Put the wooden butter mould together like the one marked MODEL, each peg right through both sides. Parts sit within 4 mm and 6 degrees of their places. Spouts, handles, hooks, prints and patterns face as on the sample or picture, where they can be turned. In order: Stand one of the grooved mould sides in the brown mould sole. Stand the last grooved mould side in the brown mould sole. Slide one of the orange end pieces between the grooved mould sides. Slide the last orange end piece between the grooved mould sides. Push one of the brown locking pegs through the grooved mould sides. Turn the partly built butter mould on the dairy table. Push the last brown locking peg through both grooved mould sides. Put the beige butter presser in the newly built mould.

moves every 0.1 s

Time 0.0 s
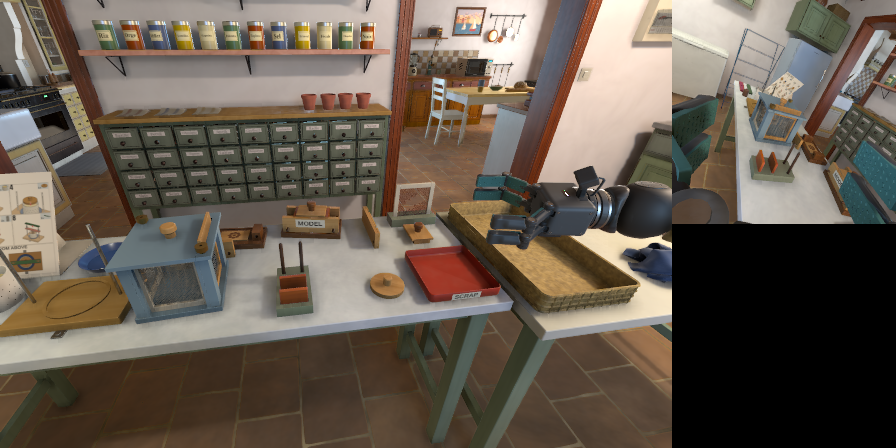C531 R559559367402507517516486598112e677543254

R499500500
B501500504
B504500515
B507500530
B510500544
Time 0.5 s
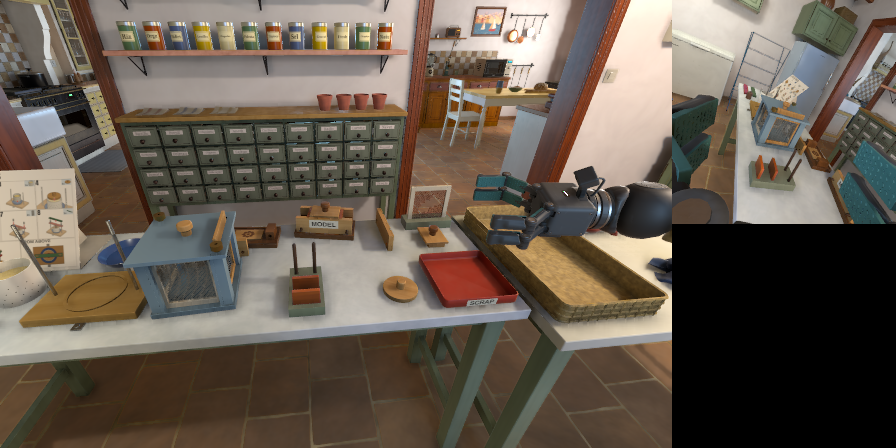C531 R559559367402507517516486598112e677543250

R497500502 B513501556
B516501564
B517501569
B517501571
B517501570
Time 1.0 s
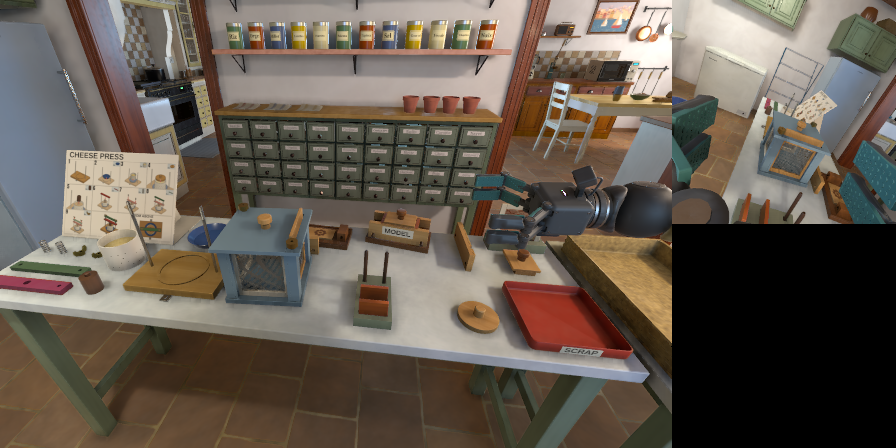C531 R559559367402507517515486598112e677542249

B516501566
B514501558
B512501546
B508500532
R500499498 B504500517
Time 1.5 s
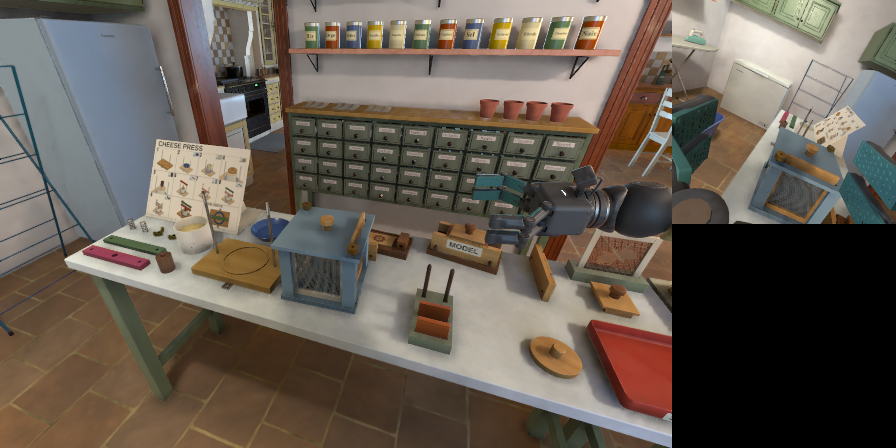C531 R559559367402507517515486598112e677542253

R501499497
hold
R500500500
hold
hold
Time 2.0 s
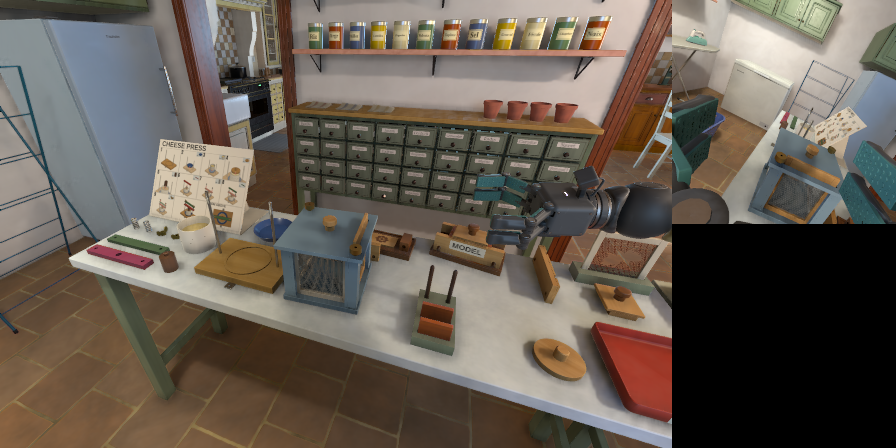C531 R559559367402507517516486598112e677543254

hold
R499503503500500499478
R497507508499500498460
R495513516498501497460
R494518522497502495460
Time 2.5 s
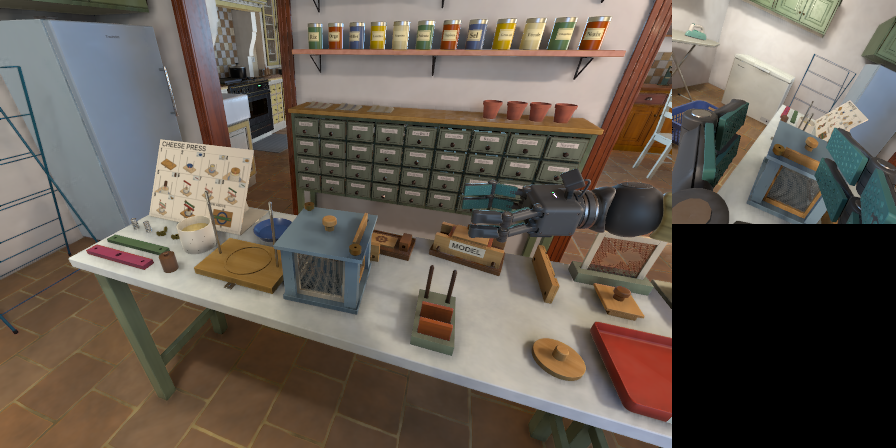C531 R558563372402511517516487598062e675540258

R493524530496502493460
R492529536496502492471
R491532539495502491500
R491532539495503491500
R491532538495503491500
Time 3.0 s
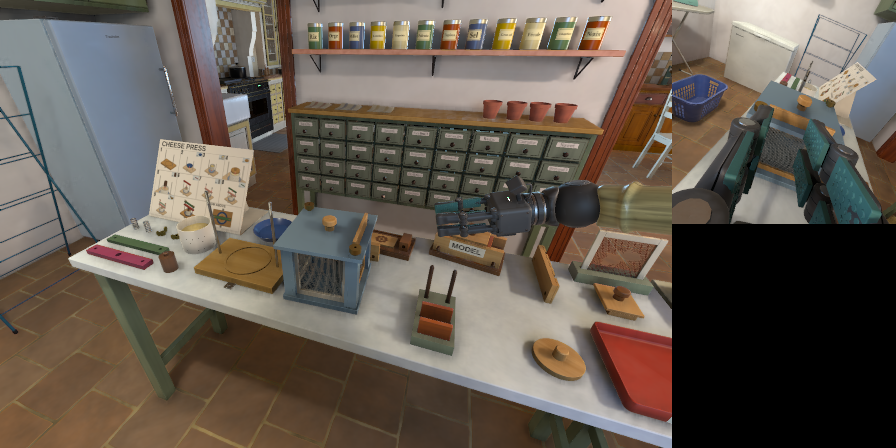C531 R553580392406527519518493598032e664530277

R491533539495503491500e474487540
R491532539495503491500e472490540
R491532539495503491500e469490540
R491532539495503490500e467491540
R491532539495503490500
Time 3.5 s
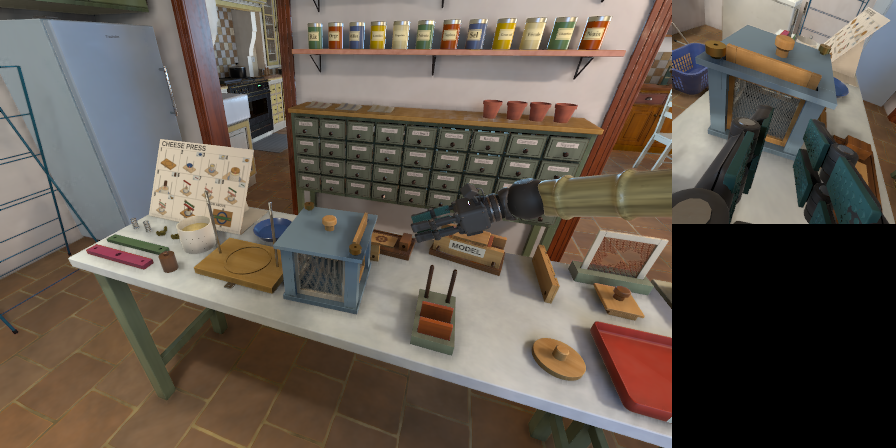C531 R548597413413545519521499598032e647524300

R492532539495503491500
R492532540495503491500
R492531539495504491500
R492530537495504492500
R493526531496503493500
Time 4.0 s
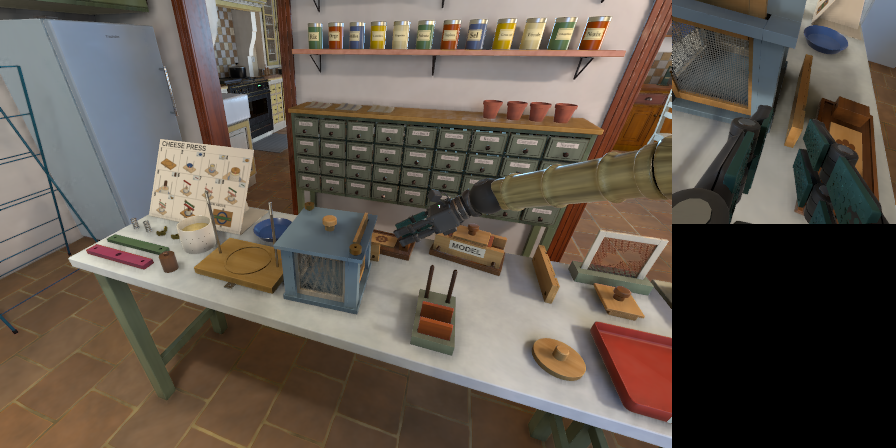C531 R543615434421559518526505596032e626525321

R494521526496502494500
R496514517498502496500
R497508510499501497500
R500503504
R500500501
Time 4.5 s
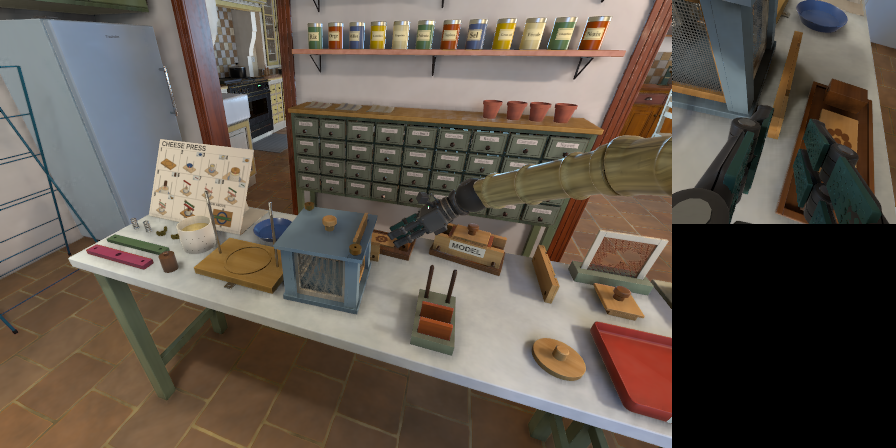C531 R541620441425564517528507596032e616527330

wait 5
R499500500
hold
hold
hold
R496501500500500501500
R491503500500500502500
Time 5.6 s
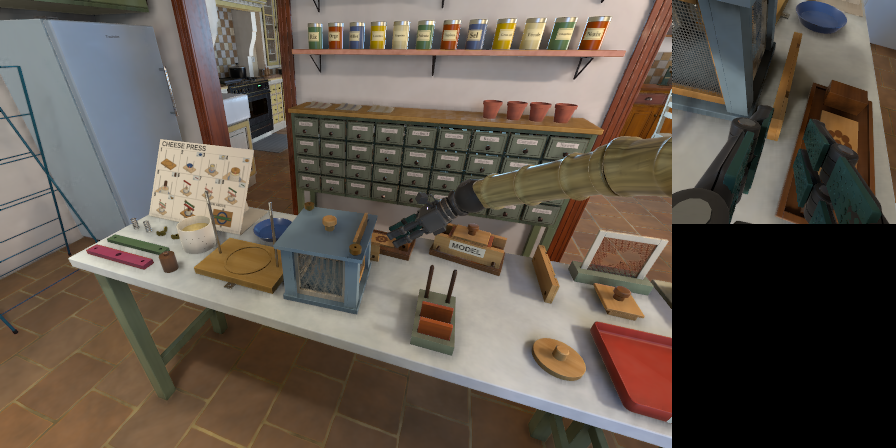C531 R540621441425563517528507596032e616527330

R485507500500500504500
R480509501500500505500
R480509502
R482506502501500502500
R484504502
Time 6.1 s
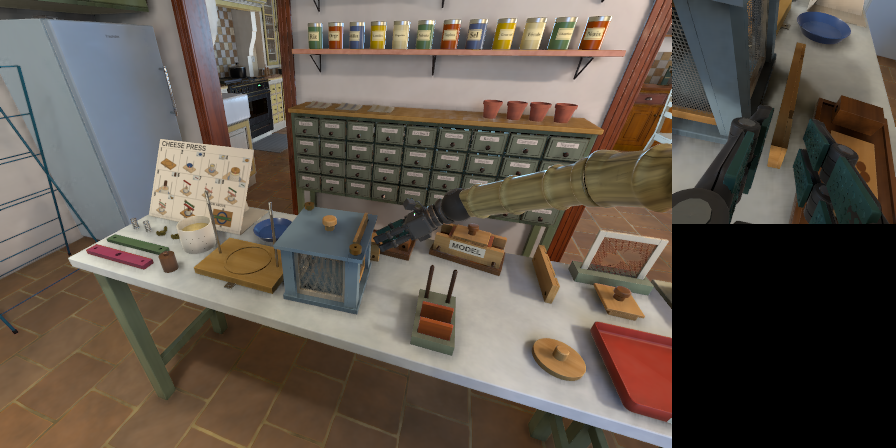C531 R531625442421559517527508596032e614533333

R486505504
R485506505e494507507
R484506504
R485504503
R486504504
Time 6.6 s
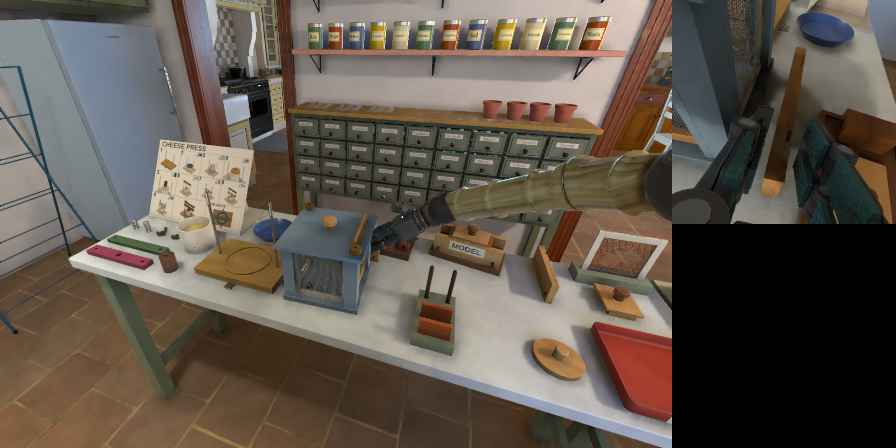C531 R523628444421559517527508596032e610536337

R487504504
R490504502
R495502501
hold
R500499500
R500499500500500500477
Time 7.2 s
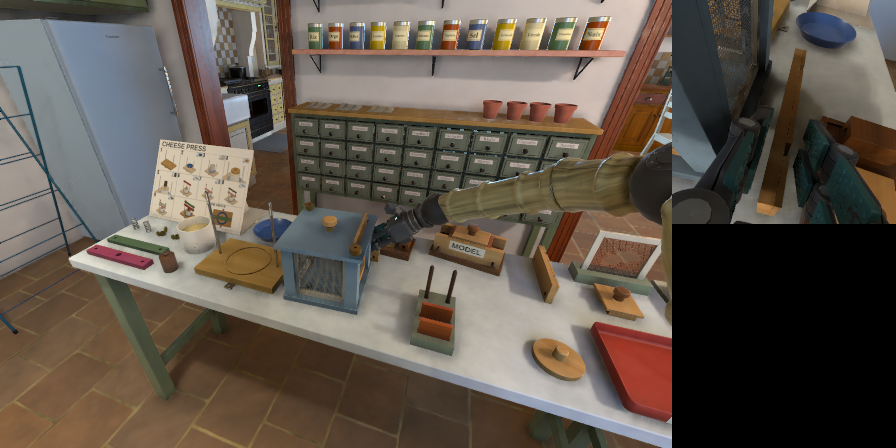C531 R519630445421559517527508596032e607537339

hold
hold
hold
hold
hold
R501496500
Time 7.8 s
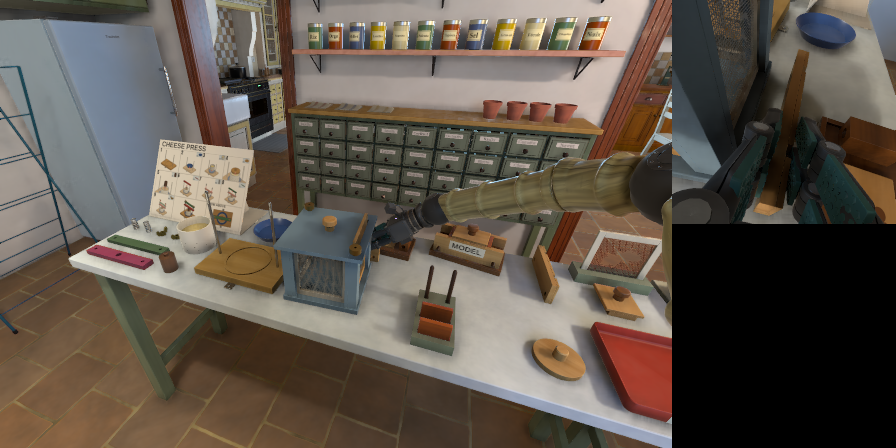C531 R519629445421559518527508596016e608537339

R503492500
R506485500
R510481500500501500500
R516480502501502500500
R521481504502502500500
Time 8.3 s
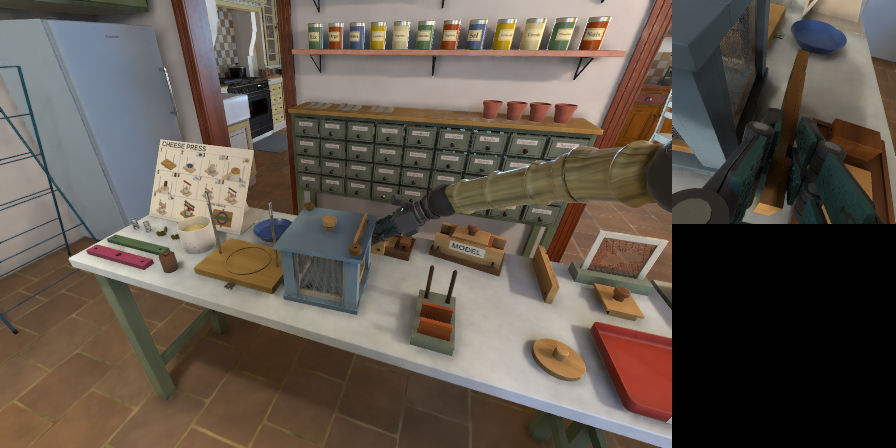C531 R524622446421559519529508595016e609532336

R528484505502503500500
R532486506503504499500
R530488505503504499500
R525490504502504499500
R518493504502503500500
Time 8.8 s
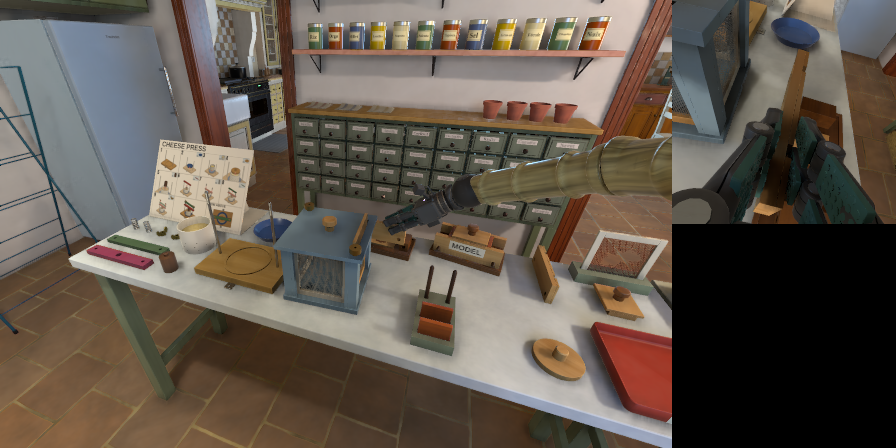C531 R539615449424559527535503594016e616528330

R510495502
R504498501
hold
hold
hold
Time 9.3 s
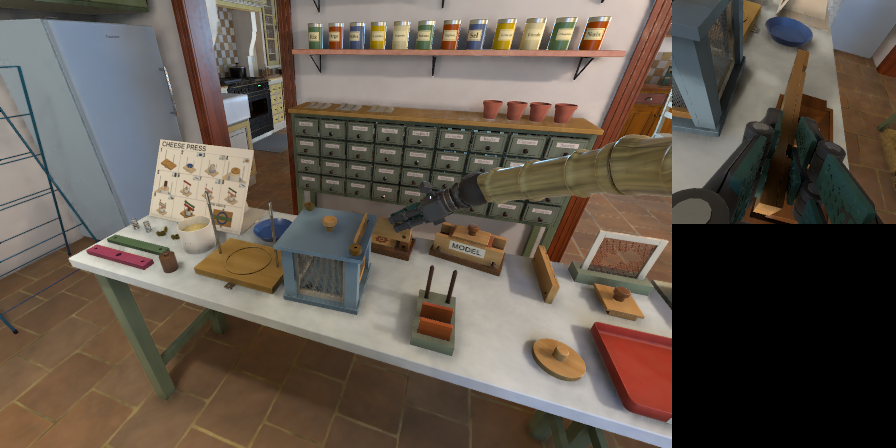C531 R542614449424558528536502593016e618528329

R500502498500500499500
R500506498500501497500
R500511499500501497500
R500515499499500498500
R500516500e499509505
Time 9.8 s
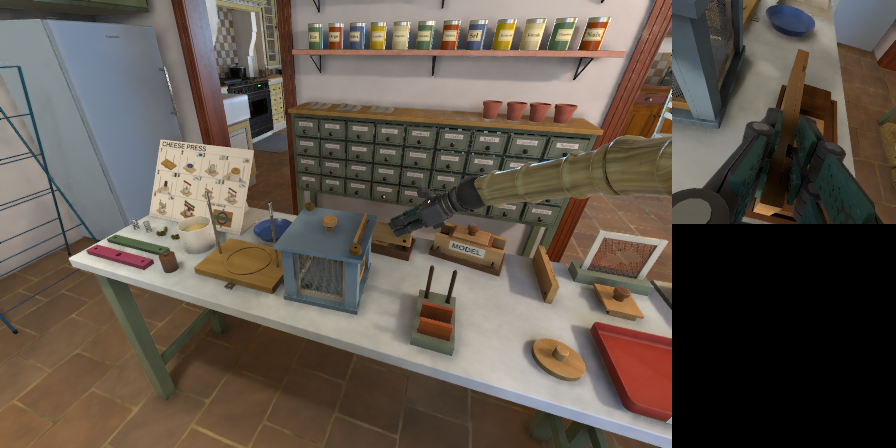C531 R543617449426561529537501593016e616528330

R499513501500500499500e500508504
R499508500500500499500e500506503
R499505500
R498504500
R497502501
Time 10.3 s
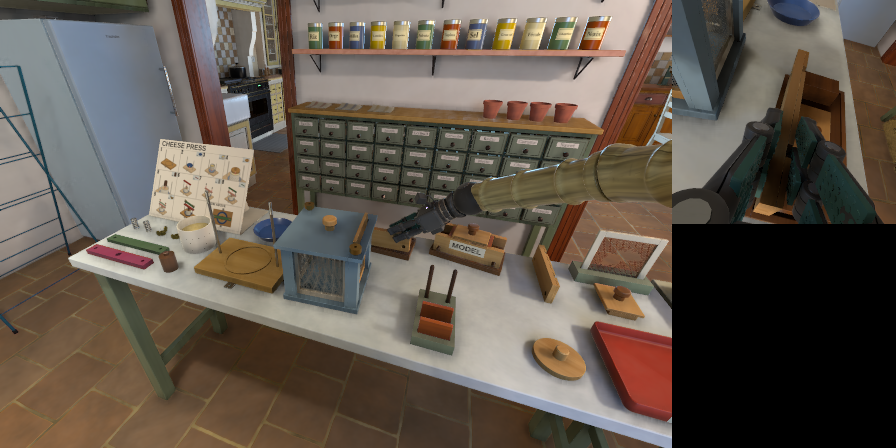C531 R542623449427563528537501593016e616531332

R497500501
R497500501
R499502500501500502500
R501504500502500503500
R502505499502500503500
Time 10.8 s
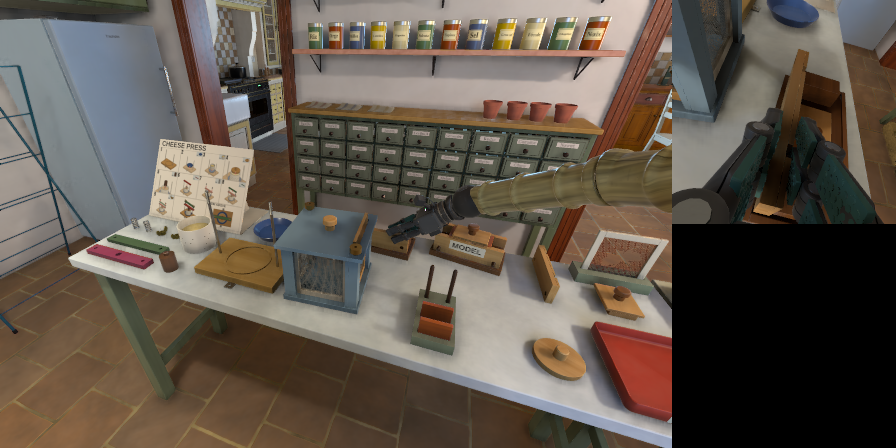C531 R542624450426560529537501593016e617533332

R501504499500500502500
hold
R499501499
hold
R500501500500500500500
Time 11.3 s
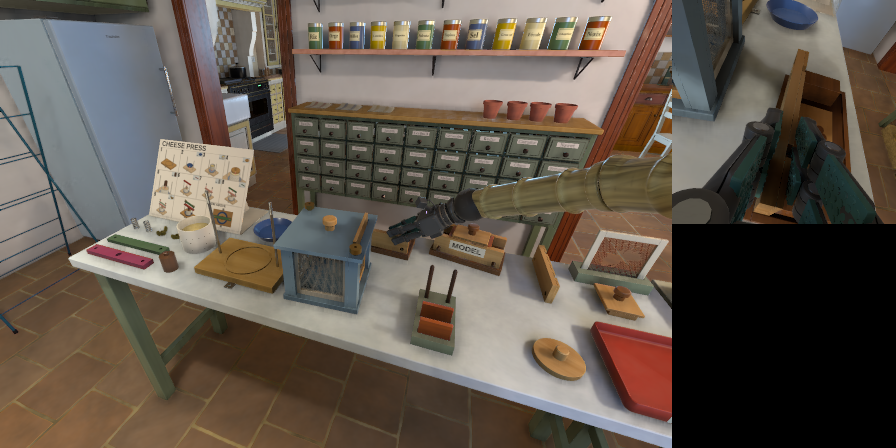C531 R542625449425559529537501593016e619535332

R500501499
R500500496500501500500
R501498492500503500500
R503498486500505500500
R504498481500506500500
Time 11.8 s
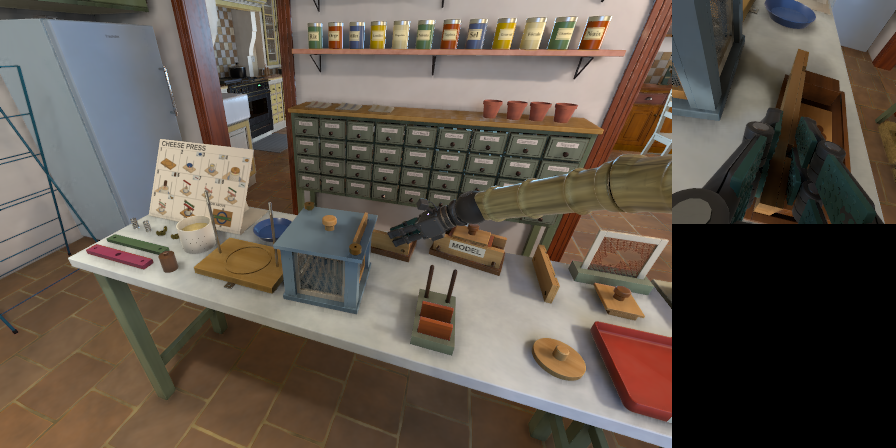C531 R542625447426559532540501592016e622532329

R504498478500506500500
R504499478499507500500
R504499478499507500500
R504499478500506501500
R505499478500507500500
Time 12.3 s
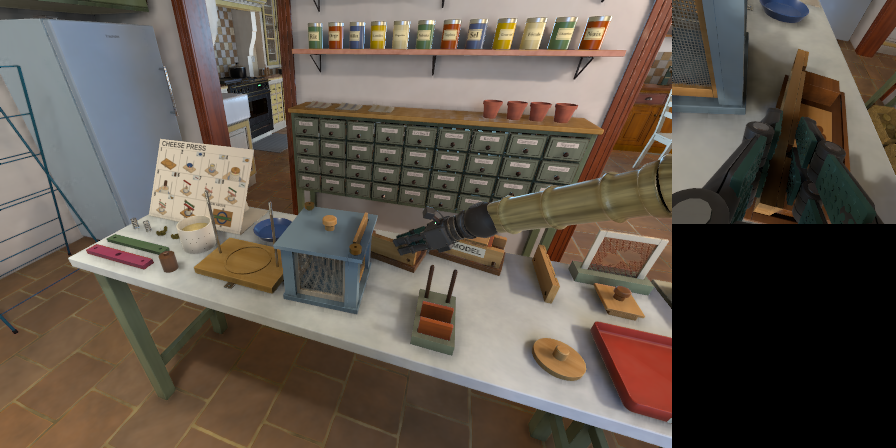C531 R545625434431559542552501585016e631527319

R506499479499506500500
R508499481499504500500
R511499483500502500500
R515500486500499500500
R518500489500497501500
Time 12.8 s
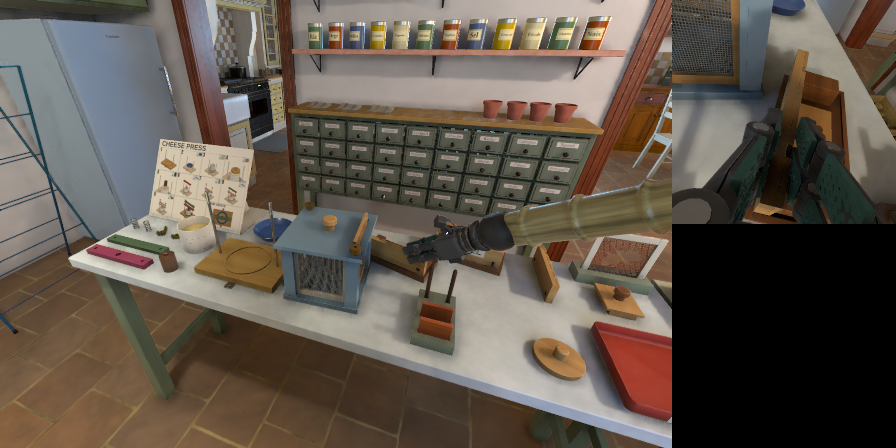C531 R551625425434559546558501582016e638524311

R519499490500496500500
R520499490500496500500
R519499490500495500500e512503489
R519500490500495500500e512504489
R519500489500495500500e511502489
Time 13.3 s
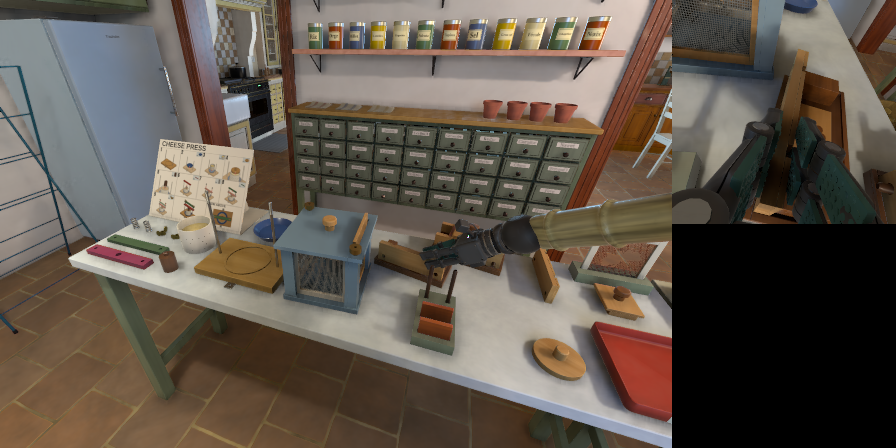C531 R562625419430559540551501586016e644525304

R518499488500494500500e510502489
R516499486500494500500
R515499485500494500500
R515499484500493500500
R515499484500493500500
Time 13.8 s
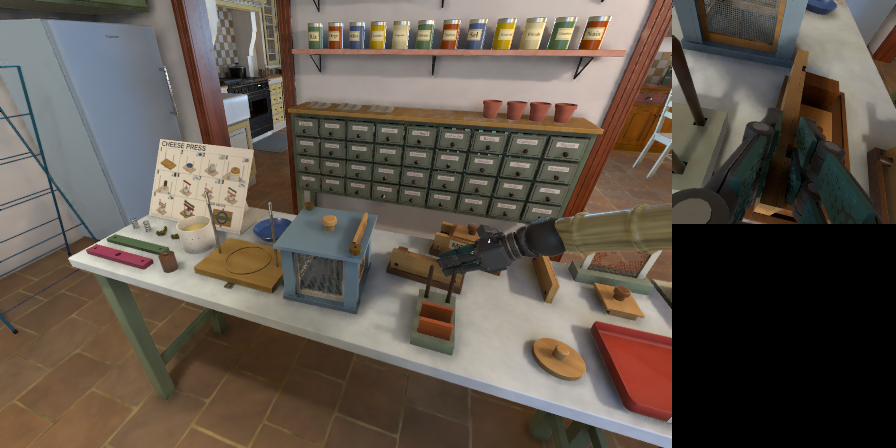C531 R571624413426559533542501591016e650526298

R515500485500493500500
R515499485500493500500
R512499487499494500500
R508499491499496500500
R504500496
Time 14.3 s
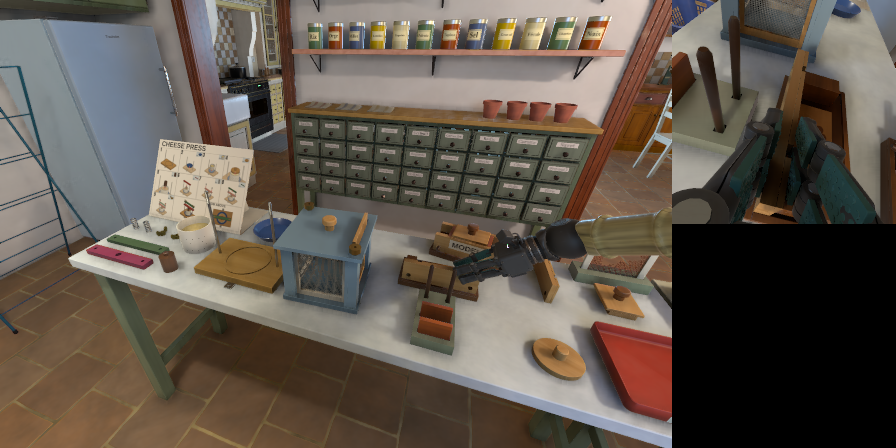C531 R578625405423559524530502595016e653527294

hold
hold
hold
R499499499501500500516
hold
hold
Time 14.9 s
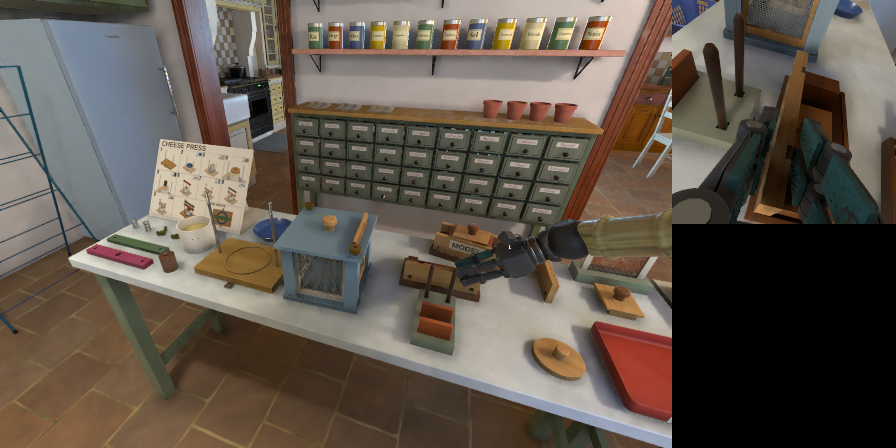C531 R579625405423559523530501596032e653527294

hold
R499498501
R499494500
R500487500500500500505
R501478500
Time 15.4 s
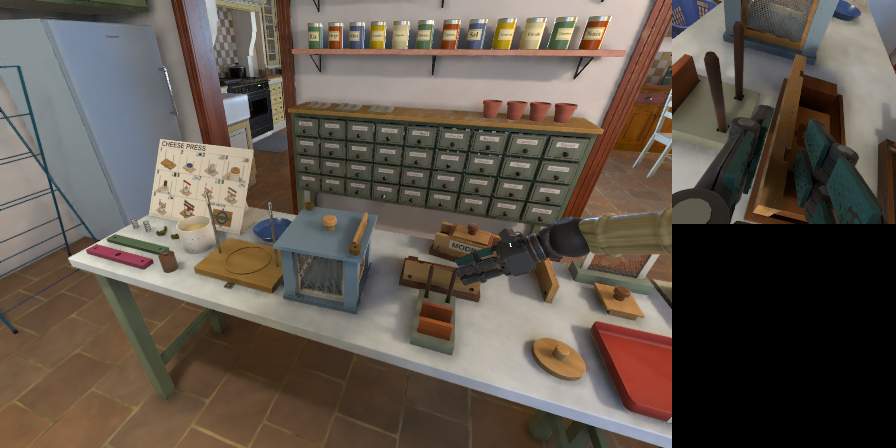C531 R579622405423559523530501595033e653525293

R502473499500500500512
R505473497
R506478497e501491489
R504485498500500500503e502495492
R502492500e501497496
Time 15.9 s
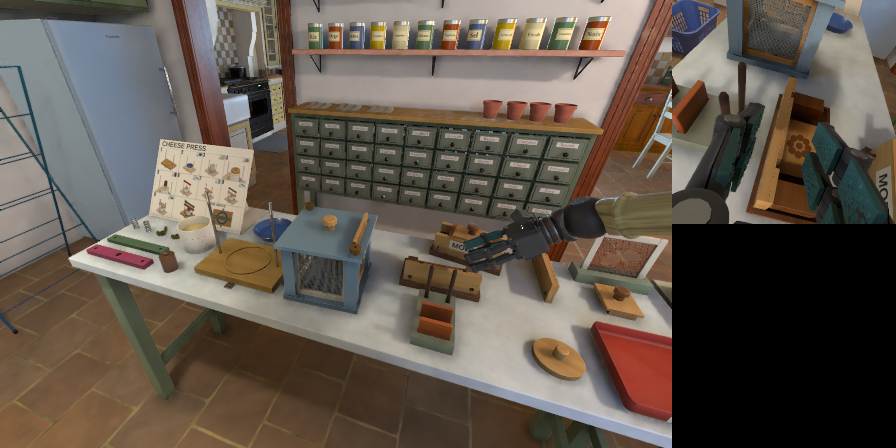C531 R582610404423559524530501595048e653520288

hold
hold
hold
hold
R500498501500501500500
R500497506501503501500
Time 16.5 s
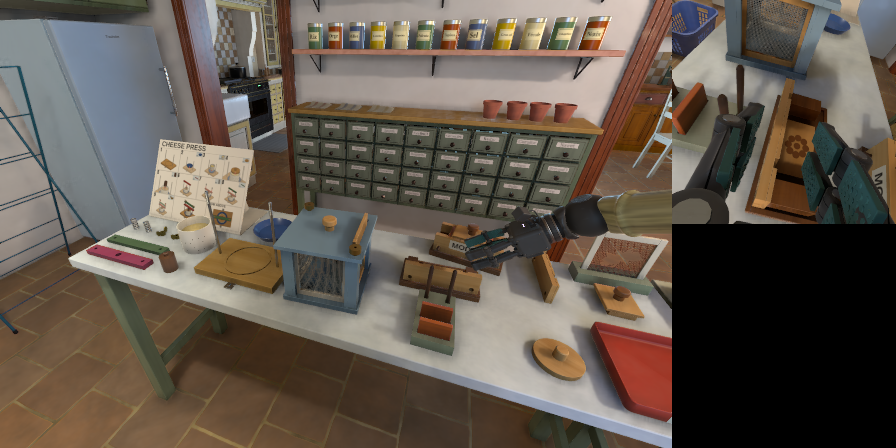C531 R582609404423559525531501595048e653519287

R501494512503505502500
R503492519504508502500e500501501
R505489525505511503500e498498501
R507487530507513503500e500501501
R512485534507516504500e502503500
